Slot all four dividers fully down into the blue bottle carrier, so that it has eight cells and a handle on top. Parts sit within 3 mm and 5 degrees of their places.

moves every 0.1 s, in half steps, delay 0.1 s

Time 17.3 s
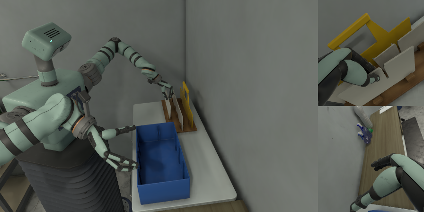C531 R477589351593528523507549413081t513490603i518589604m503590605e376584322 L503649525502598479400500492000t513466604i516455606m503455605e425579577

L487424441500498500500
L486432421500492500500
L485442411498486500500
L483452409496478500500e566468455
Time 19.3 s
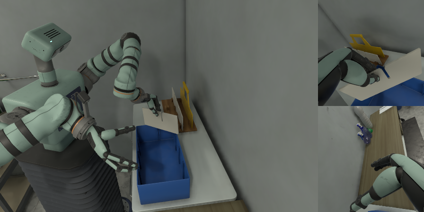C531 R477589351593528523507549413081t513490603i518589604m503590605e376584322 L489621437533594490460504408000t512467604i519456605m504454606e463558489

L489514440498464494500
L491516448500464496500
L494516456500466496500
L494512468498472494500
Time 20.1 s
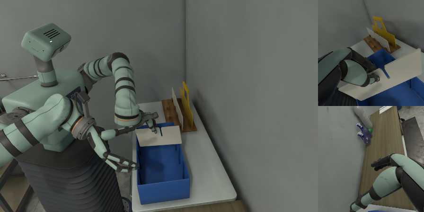C531 R477589351593528523507549413081t513490603i518589604m503590605e377584322 L487628418540592507506505400000t512467605i519456605m504454606e452570459

hold
L498498504500500500500
hold
hold
Le506512498
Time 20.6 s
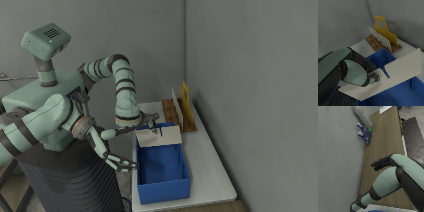C531 R477589351593528523507549413081t513490603i518589604m503590605e376583322 L487628418540591508508505400000t513467605i519456605m504454605e453571459

hold
L498498504500496500500e504514500
L498496504498492502500
L496496504498488502500
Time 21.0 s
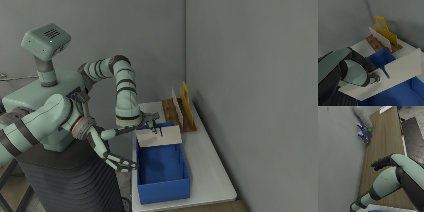C531 R477588351593528523507549413081t513490603i518589604m503590605e376584322 L487628418539592508509505401000t513467605i519456605m504454605e454573459

L494496504498486504500
L496496506498486504500
L496496506498486504500t503484494m500507497
L496498504498488504500
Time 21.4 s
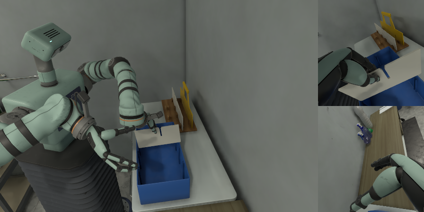C531 R477589351593528523507549413081t513490603i518589604m503590605e376584322 L486628418536593511519504402000t513467605i519456605m504454605e453574458

hold
L498496504500498500500
hold
hold
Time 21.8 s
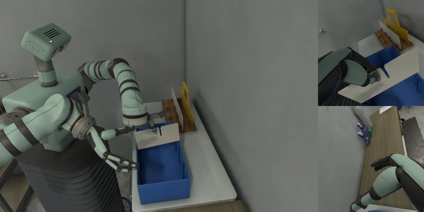C531 R477589351593528523507549413081t513490603i518589604m503590605e376584322 L486628419533593512524504403000t513467605i519456605m503455605e452575457

hold
hold
L496498508
L497498510
hold
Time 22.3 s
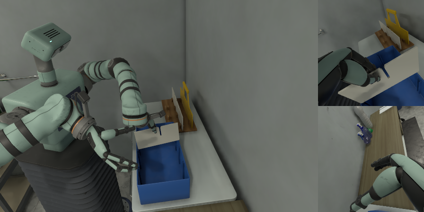C531 R477589351593528523507549413081t513490603i518589604m503590605e376584322 L486628419534593512525504403000t513467605i519456605m503455605e453575458

hold
hold
L496510502500508498500
L496522500500516498500
L492524500500512500500
